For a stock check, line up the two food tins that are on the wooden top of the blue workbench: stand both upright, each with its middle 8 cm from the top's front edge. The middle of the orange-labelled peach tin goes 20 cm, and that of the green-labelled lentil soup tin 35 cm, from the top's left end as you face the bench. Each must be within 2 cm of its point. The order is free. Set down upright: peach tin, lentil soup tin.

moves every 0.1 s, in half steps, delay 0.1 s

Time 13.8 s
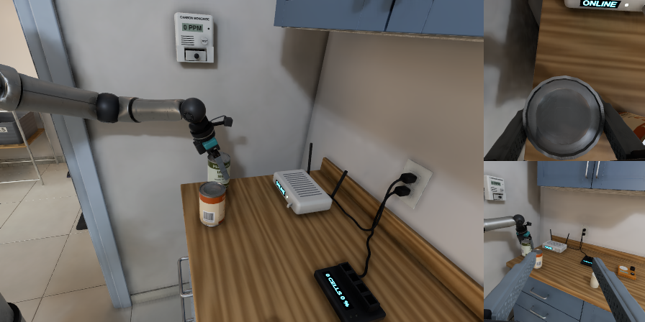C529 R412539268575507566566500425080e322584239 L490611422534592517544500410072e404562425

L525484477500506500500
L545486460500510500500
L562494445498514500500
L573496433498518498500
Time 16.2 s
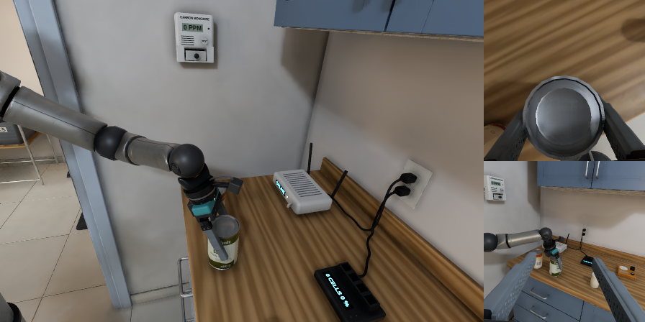C529 R412539268575507566566500425080e322584239 L499619352538592495486500401072e421574392

hold
hold
hold
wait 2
L491486502
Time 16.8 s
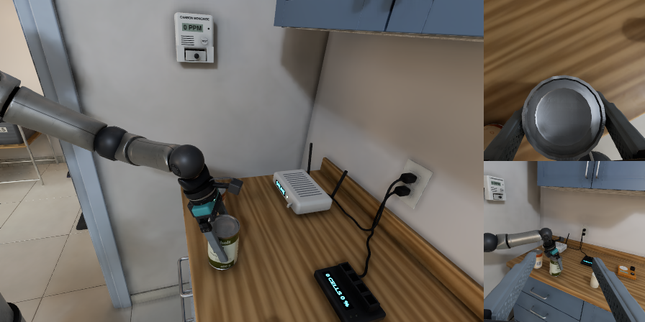C529 R412539268575507566566500425080e322584239 L499620352538592495486500401080e421574392

L479468504
L466446505
L456432505
L449422508500500498500
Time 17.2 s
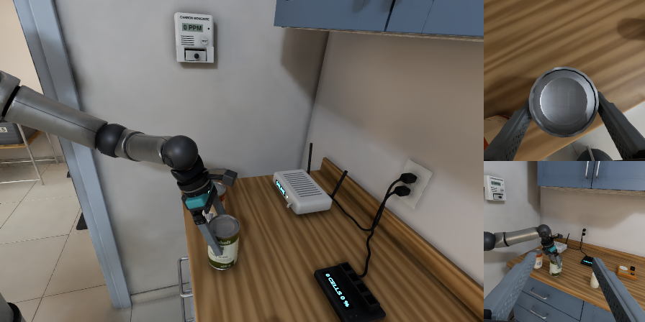C529 R412539268575507566566500425080e322584239 L495613352538592494486500401080e420573396

L444420507499500494500e489488534
L439424508500500492500e485492536
L439438508500500492500e485482542
L449456508499500494500e489472543
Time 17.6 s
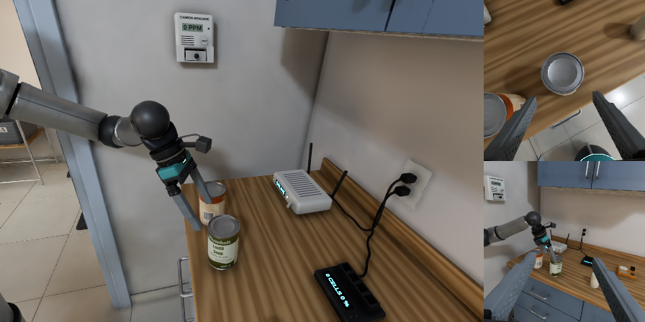C529 R412539268575507566566500425080e322584239 L483596354543590494486500401080e417570404

L462472507
L479486502500500500500
hold
hold
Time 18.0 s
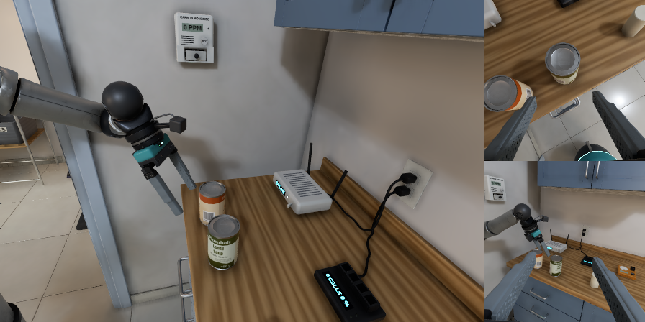C529 R412539268575507566566500425080e322584239 L474589355546589494486500401080e416566410

hold
hold
hold
hold
